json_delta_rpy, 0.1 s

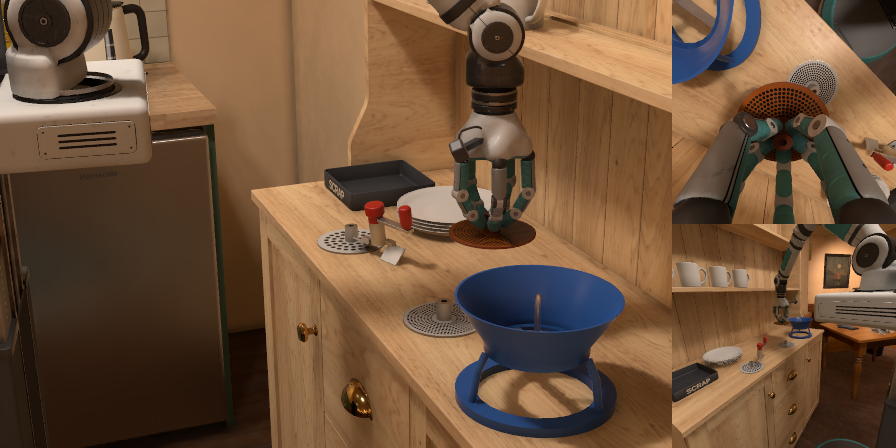R 615 -151 163, 0 -1 -100, 15 99 -1, 14, tips 0 -17 146, 15 -5 146, 8 11 146, -9 12 146, -16 -5 146. Base. Camera 162 -1490 666, 16 93 -34, 98 -18 -3

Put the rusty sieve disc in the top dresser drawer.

{"arm": {"position": {"x": 1.0, "y": 22.6, "z": -13.3}, "grip": 0.00}}
